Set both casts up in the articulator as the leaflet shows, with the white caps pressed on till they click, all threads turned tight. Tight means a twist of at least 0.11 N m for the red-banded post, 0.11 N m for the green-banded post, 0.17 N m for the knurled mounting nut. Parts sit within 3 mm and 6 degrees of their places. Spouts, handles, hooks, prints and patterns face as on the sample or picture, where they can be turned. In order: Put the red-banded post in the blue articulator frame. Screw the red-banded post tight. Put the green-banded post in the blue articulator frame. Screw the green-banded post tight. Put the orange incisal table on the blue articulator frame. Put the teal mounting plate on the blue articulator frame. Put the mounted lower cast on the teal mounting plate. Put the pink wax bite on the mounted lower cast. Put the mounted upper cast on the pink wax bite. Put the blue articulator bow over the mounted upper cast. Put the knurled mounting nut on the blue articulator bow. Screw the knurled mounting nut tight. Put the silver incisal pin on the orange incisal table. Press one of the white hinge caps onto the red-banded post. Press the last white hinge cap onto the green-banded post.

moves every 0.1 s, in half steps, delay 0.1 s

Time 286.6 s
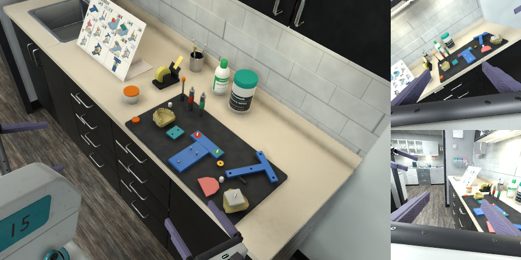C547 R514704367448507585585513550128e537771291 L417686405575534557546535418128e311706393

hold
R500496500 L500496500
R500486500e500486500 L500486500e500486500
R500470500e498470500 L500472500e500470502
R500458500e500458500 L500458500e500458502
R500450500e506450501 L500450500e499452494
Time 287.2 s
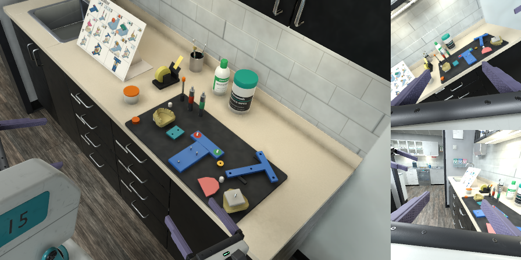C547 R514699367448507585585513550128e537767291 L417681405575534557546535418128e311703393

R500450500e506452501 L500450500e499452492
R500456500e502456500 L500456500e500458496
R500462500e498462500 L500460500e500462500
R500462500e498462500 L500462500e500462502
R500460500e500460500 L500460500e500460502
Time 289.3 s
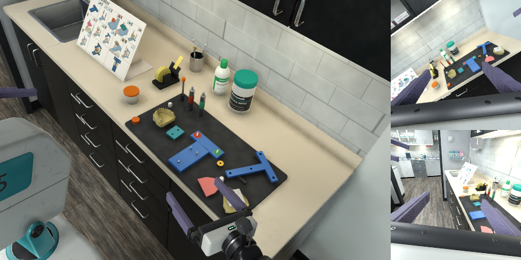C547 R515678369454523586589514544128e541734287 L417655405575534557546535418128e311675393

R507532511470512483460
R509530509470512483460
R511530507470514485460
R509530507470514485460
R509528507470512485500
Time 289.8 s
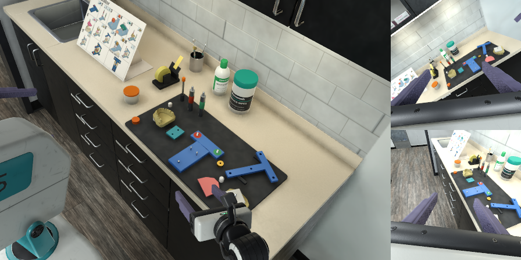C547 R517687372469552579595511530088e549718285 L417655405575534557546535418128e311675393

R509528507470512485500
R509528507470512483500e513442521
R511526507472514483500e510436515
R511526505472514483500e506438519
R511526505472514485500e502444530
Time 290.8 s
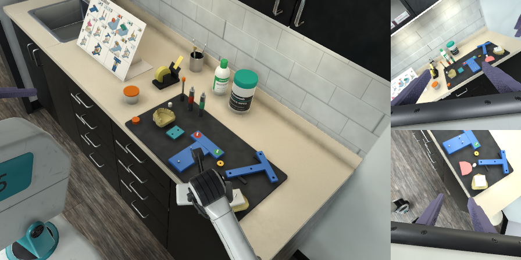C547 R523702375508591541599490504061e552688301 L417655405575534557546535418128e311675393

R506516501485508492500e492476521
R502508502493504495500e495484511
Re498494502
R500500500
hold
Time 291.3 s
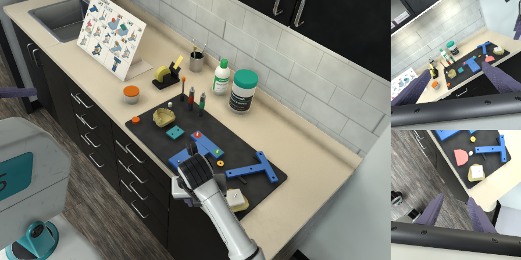C547 R524706376517594530598483499061e550682305 L417655405575534557546535418128e311675393

hold
L498498504
L497494510
L493488523
L488484538500502498500
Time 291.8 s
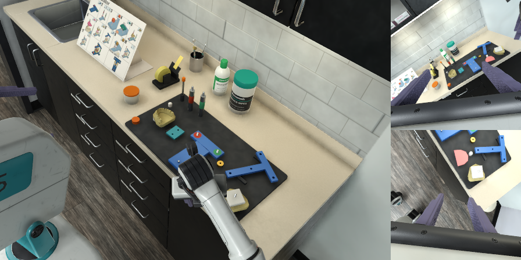C547 R524706376517594530598483499061e550683305 L417654406575534557546535418128e312676394

L486484552e509528527
L484486566498500500500e509528527
L481490579498500502500e516530534
L485500592496500504500e523536544
L490514604497502508500e532536549
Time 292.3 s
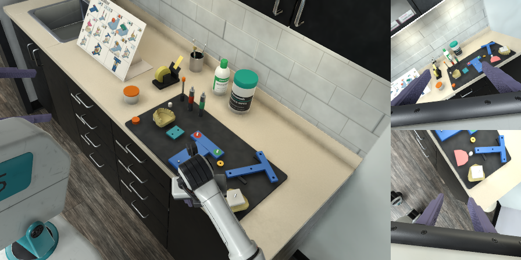C547 R524706376517594530598483499061e550683305 L413651421576535555544534417128e315683402

L495532613496502515500e538538550
Re498496500 L504550618494502519500e545536553
Re500500498 L516568617495504525500e553534554
L527584612496508531500e559528555
L536600602494512537500
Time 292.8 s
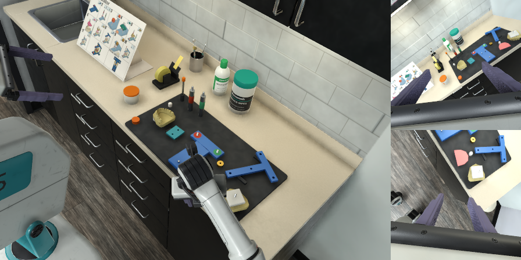C547 R524706376517594530598483499061e550682305 L413661451572548550536535414128e326693417

L545610589495514541500
L549614575497516545500
L549612559499518546500
L546608547502520548500e568506532
L540600536504522548500e564498527
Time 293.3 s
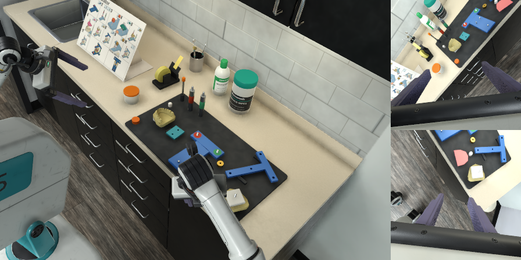C547 R524706376517594530598483499061e550682305 L425690474555575537507540409128e346698430

L533588526503520546500e563498523
L525574521503518542500e561498519
L520560516504518538500e550492514
L514548512504516532500
L509534509503512526500
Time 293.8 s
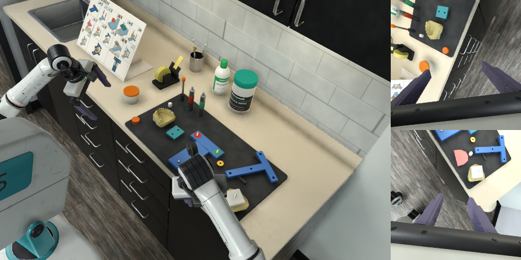C547 R524706376517594530598483499061e550682305 L433713481526592531473537411128e362698436

L507524505502508518500
L502514502501504510500
hold
L500500500
hold
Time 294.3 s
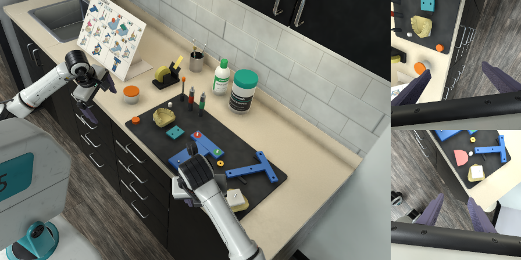C547 R524706376517594530598483499061e550682305 L434719482514594531462534414128e368697437

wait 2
B500500504
B500500514
B500500526
L496500500 B500500537
L496500500 B500500546
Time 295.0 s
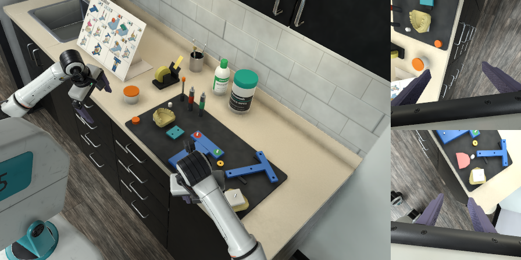C547 R522706380515594531598483503061e551682310 L428719483513594531465534412128e363697435

R498500502 B500500555
L498500500 B500500564
B500500570
B500500574
L498500500 B500500577
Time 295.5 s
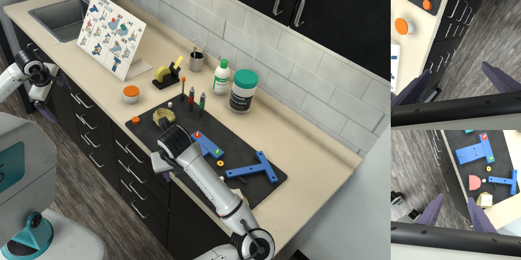C547 R505706401508594533595483524061e548682338 L391719480506594533485534407128e337697419

R500500500500498500500 B500500578
B500500578
R500498500500500500500 B500500575
L502500500500500502500 B500500571
R500500498 B500500565
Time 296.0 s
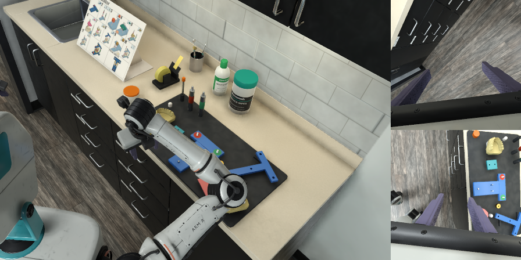C547 R476706422498594534584483551061e535682375 L343719465496594534513534407128e310697391

B500500558
B500500549
R502500500 B500500539
L502500502 B500500529
B500500518
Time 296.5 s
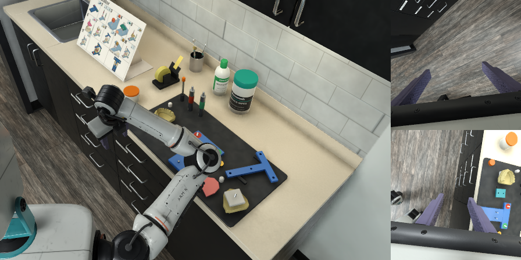C547 R452706431492594533572483568061e520682397 L314719446489594532531534411128e297697367

R502500500 L504500502
B503500495
B508500485
B514500475
R502502504 L500502504 B519499466
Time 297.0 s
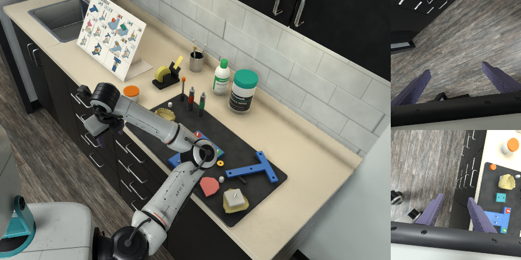C547 R451705432491594533571483568061e519682400 L313718446488594532533534412128e296697367

B524499458
R502500500500502500500 B529499450
R502500500 L502500502 B533499442
B536498436
L502500502500502500500 B539497431
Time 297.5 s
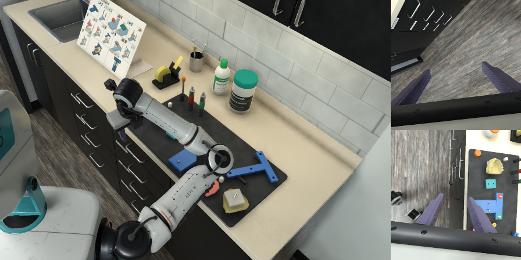C547 R470705439497594534582482555061e532682395 L336719476494594534517534408128e306697401

B541497426
L502500502 B543497422
B545497420
B546496420
B545496420
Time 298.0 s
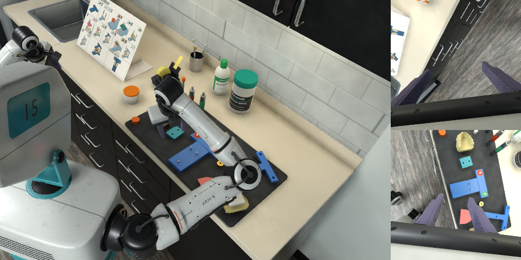C547 R503705443507594534594482530061e550682383 L385719516504594534490534406128e336697452

B544497421
B543497423
B541497427
B538497431
B535498437
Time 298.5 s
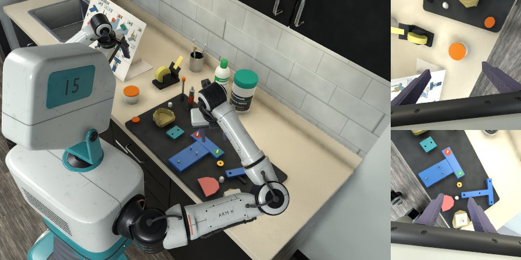C547 R535705438516594531598483504061e565682366 L441719540513594531465534413128e380697495

L498498498 B531499444
R498500500 B527499452
B523499460
L498498498 B518499468
B512500477
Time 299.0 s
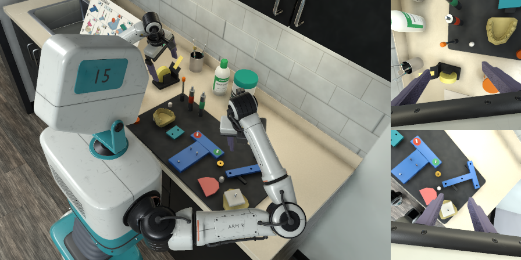C547 R560706427522594526597483481061e572682352 L491719548519594528446534423128e417697515

R498498500 L496500500 B507500487
R496498502 L494500501
hold
L500500500500498500500
L500500500
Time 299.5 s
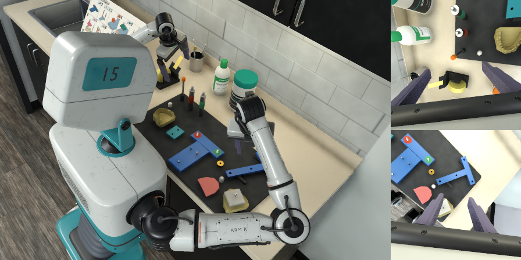C547 R564706424523594525596483477061e573682349 L501719548521594527443534425128e425697519

R502500500500498500500 L500500500500500500500
hold
hold
L505502495496494500500
L513506490494488501500e512494499
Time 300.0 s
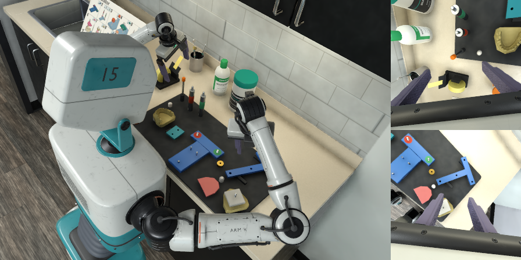C547 R564705424523594525596483477061e573682349 L501719548521594527443534425128e425697519

L522508485490482501500e518486498
L526510483486476502460e526478499
L526510481484472502460e532480498
Re500500500 L526506481484470502460e532478494
L524506481486470502500e532474494
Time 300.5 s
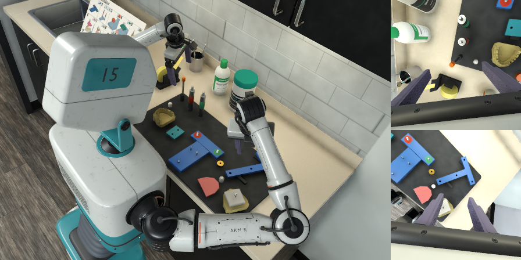C547 R564706424523594525596483477061e573682349 L506721544515597520458525413128e432693518

L522506483486470504460e531474492
L522506483486470504460e529478491
L524508483486470504471e529480489
L524510483488470503500e535478490
L524510481489470505500e531478486
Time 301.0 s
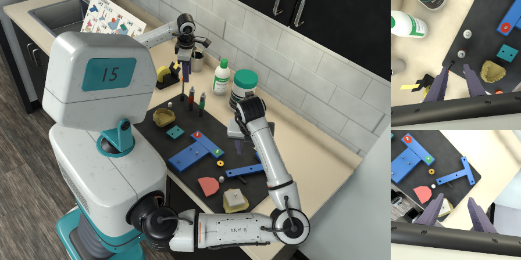C547 R564706424523594525596483477061e573683349 L513723539507599510485511402038e441686516

L522516481489472505500e531480486
L520520486489474505500e531488486
L515518490493478505500
L507516495496484502500
L502510498498492502500
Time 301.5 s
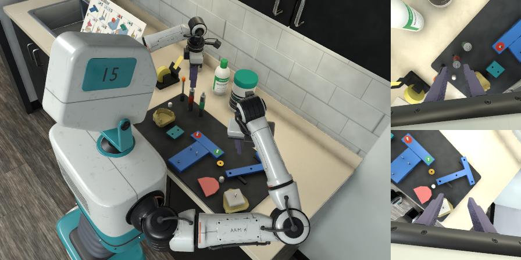C547 R564705424523594525596483477061e573682349 L518727535501600501510501401038e450682512

L500504500
hold
hold
L500520500
L500540500
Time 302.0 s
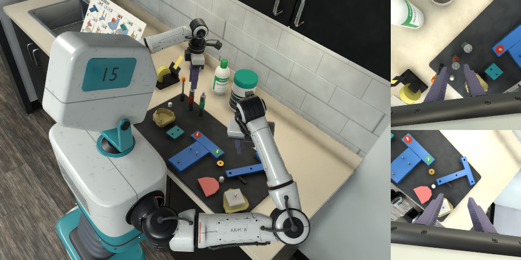C547 R564705424523594525596483477061e573682349 L518728535500600500514500401038e450683512

L500552500
L498550500
L498542500
L500530500
L502516500
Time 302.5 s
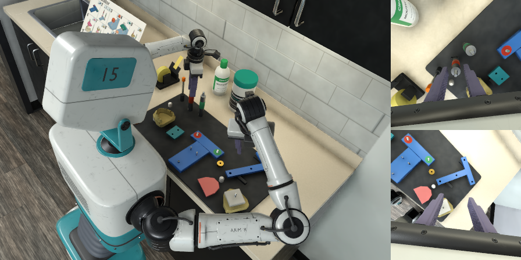C547 R564705424523594525596483477061e573682349 L518740535500600500514500401038e448689514

hold
hold
L500500500500502500461
hold
hold
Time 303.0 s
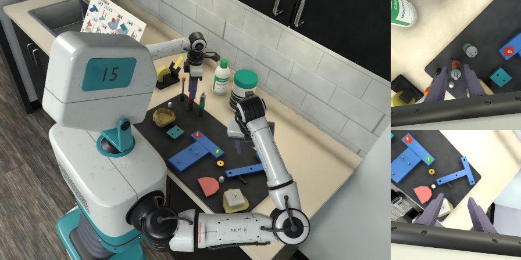C547 R564705424523594525596483477061e573682349 L518742535500600500513500401038e448690514

hold
hold
hold
R498502502 L500496500
R487514508502500500500e500496496 L500482500
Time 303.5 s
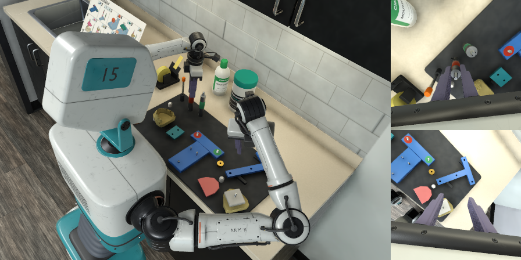C547 R564705424523594525596483477061e573682349 L518742535500600500513500401021e448690514

R472528515504498502500e499492490 L502466496500498500500
R452544524506498503500e499488490 L503460477500486500500
R435558532508498503460e501500506 L507460457500474500500
R428564535511496505460e502518520 L510468446500470500500
R424566535513496507460 L511478442500468500500e498478496
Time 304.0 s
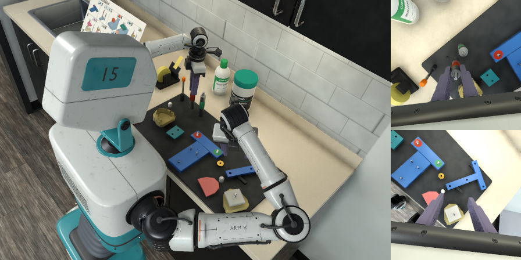C547 R552717430521593531596485478061e573681349 L519734529500600500525501403021e449686513

R424566537513496507500 L509484443500466500500e500478498
R424566537513496505472 L508488445498466500500e502478496
R424566537515496504500 L510490444498466500500e503476494
R424568537515496506500 L510492446500464500500
R428566537513494507500 L512490444500466500500
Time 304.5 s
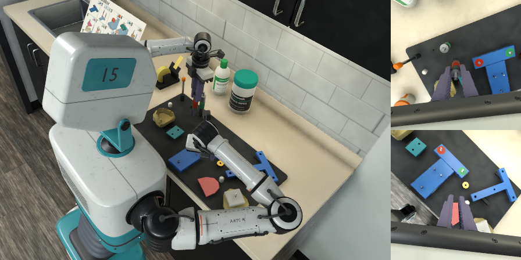C547 R532735440516589543598492480014e573690359 L522730513500600500554501416021e449681512

R430568538513494507500 L510494444498466500500
R436570542513496505500 L509496443498466500500
R444570541511498505500 L511500440500466498500
R464558534508498503500 L511506440500470500500
R483540524 L508512449500474500500
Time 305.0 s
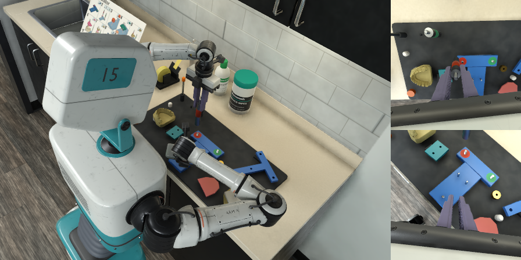C547 R515754451510585552599499483014e570704372 L525729498500600500578500437021e453679510

R495520513502498502500 L504520467500484500500
L503522488498492500500
R502502500 L502514498
L500504500500500500500
hold
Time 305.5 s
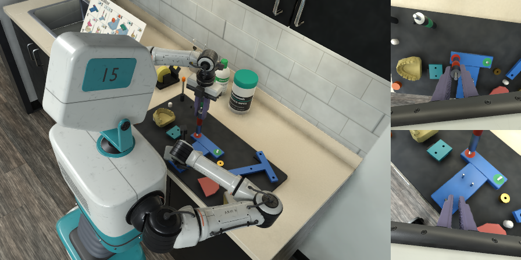C547 R513757453509584554599500484014e568708374 L526734492500600499584500446021e455681510

hold
hold
R500502502 L500504502
R500504504 L500508500
R500506504 L498512500
R500506504 L498512500
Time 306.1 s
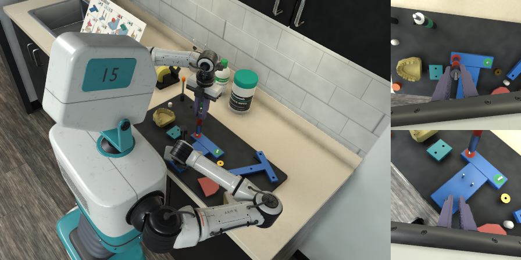C547 R514758454509584554599500484014e568709374 L526735492500600500584500446021e455681510

R500506504 L500512500
R500504504 L500510500
R502504504 L500510500
R502504504 L500508500
hold
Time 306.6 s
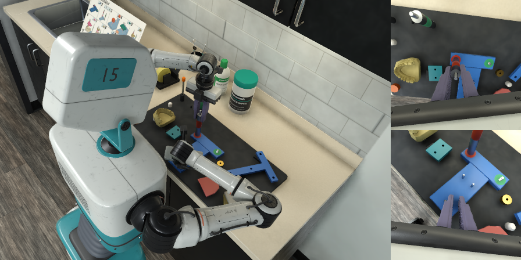C547 R514759455509584553599500484014e568709374 L526738492500600500584500446021e454683510

hold
R500510502e500500500 L500508500
R500518500e500502498 L500508500500506500500
R500514500 L500510500498546500500
L500510500498588500500
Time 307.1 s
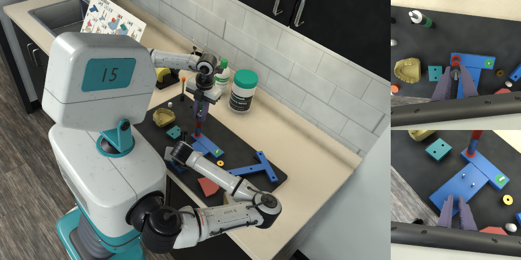C547 R514760455509584554599500484014e568709374 L526738492500600500583500445021e455683510

R500516500498500500500 L500510500498608500500
L500510500498612500500
L500510500498612500500
L500510500498612500500
L500510500498614500500
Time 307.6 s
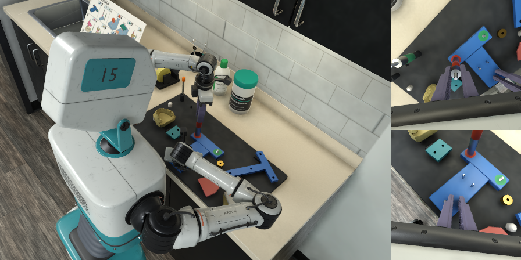C547 R514760455509583555599500484014e568709374 L526738492500600500505500400021e455684510

L500510500498614500500
L500510500498612500500
L500510500498612500500
L500510500498614500500
L500510500498614502500
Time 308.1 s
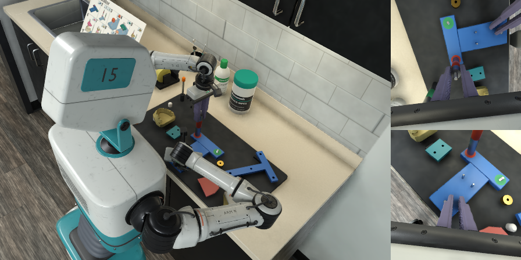C547 R514760455509583555599500484014e568709374 L526738492500600500417500445021e455685510

L500510500498612502500
L500510500498612500500
L500510500498612500500
L500510500498612502500
L500510500500612502500e498498500
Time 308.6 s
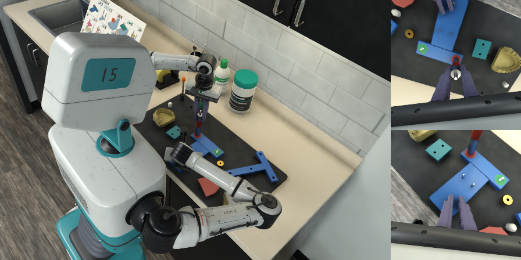C547 R514760455509583555599500484014e568709374 L526738492500600500410500544021e455687510

L500510500500614500500
L500510500500614502500
L500510500500604502511
L500510500500566500500
L500510500500526500500
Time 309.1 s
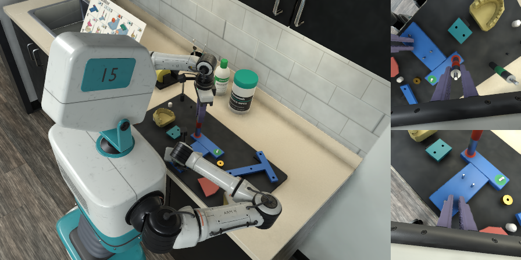C547 R514760455509583555599500484014e568709374 L526738492500600500490500600021e455686510

hold
hold
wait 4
L502502504
hold
L500502502
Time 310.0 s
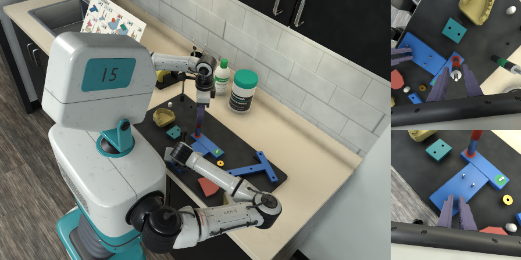C547 R514760455509583555599500484014e568709374 L526739492500600500502500600032e455687510

hold
L500502502500492502500
L500502502500456502500
L502500502500418500500
L502500502500400500500
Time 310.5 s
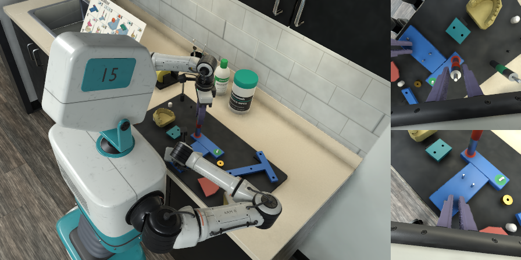C547 R514760455509583555599500484014e568709374 L526739492500600500479500598032e455687510

L500500502500396500500
L500500500500396500500
L500500502500394500500
L502502502500394500500
L502502502500396500500
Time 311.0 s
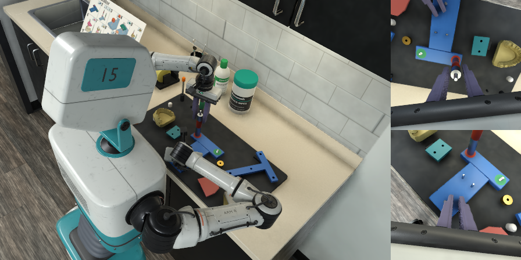C547 R514760455509583555599500484014e568709374 L526739492500600500407500537032e455687510

L500500500500396500500
L500500502500396500500
L500500502500396500500
L500500502500394500500e498490500
L500500502500394500500
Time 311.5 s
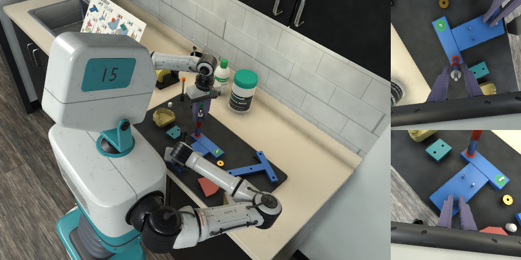C547 R514760455509583555599500484014e568709374 L526739492499600500417500444032e455686510

L502500500500396500500
L500502502500396500500
L500502502500396500500
L500502502500396500500
L502500502500396500500
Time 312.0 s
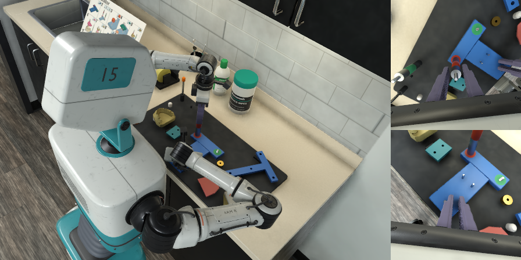C547 R514760455509583555599500484014e568709374 L526738492500600500500500400032e455685510

L502500502500394500500
L502500500500394500500
L500500500500396500500
L500500502500396500500
L500500502500396500500e496488500
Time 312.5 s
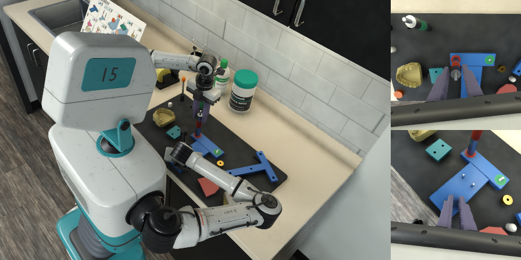C547 R514760455509583555599500484014e568709374 L526738492500600500583500445032e455684510

L502502502500396502500
L500502502500396502500
L500500502500394500500
L500500502500394500500
L502500502500402500500
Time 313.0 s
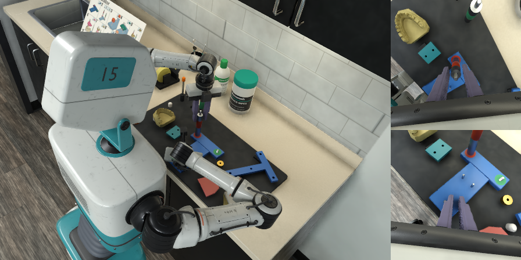C547 R514760455509583555599500484014e568709374 L526738492500600500592500539032e454682510

L502502500500440500500
L500502500500478500500
hold
L500500502498500500467
hold
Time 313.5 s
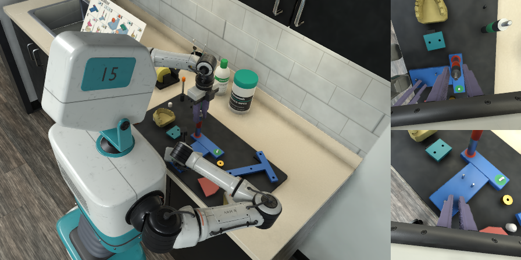C547 R514760455509583555599500484014e568709374 L526738492500600500571500570032e454681510

hold
hold
L502502502500508500500
L502502502500548500500
L500502502500588500500
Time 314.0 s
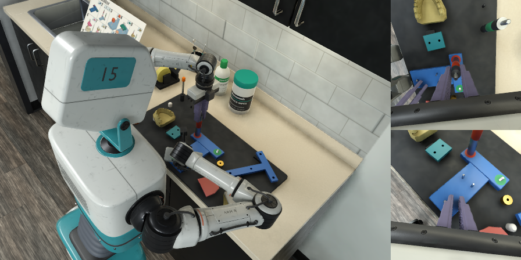C547 R514760455509583555599500484014e568709374 L526738492500600499576501565021e454681510

L500504502500608500500
L500504502500612500500
L502504502500612500500
L502504502500610500500
L500504502500610498500
